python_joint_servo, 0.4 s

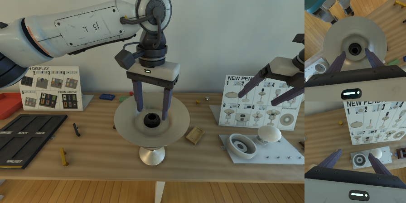R joints 112 72 -93 97 -91 90 45, 509 -427 273, 33 -3 -94, -33 -94 -9, 110. L joints 108 12 -83 87 -73 101 -128, 422 1 284, 1 0 -100, 44 90 0, 79. Torso joints 401. Base. Head 0 39. Camera 156 0 542, 78 0 -63, 0 -100 0
right.servo_j([1.948, 1.254, -1.620, 1.694, -1.587, 1.568, 0.785])
right.gripper.move(0.110)
left.servo_j([1.880, 0.204, -1.455, 1.526, -1.279, 1.756, -2.227])
left.gripper.move(0.079)
torso.move(0.401)
base.move(0.000, 0.000, 0.000)
head.move(0.000, 0.681)

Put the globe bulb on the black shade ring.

right.servo_j([1.884, 1.259, -1.675, 1.418, -1.546, 1.627, 0.673])
left.servo_j([2.055, 0.255, -1.521, 1.515, -1.182, 1.743, -1.487])
torso.move(0.400)
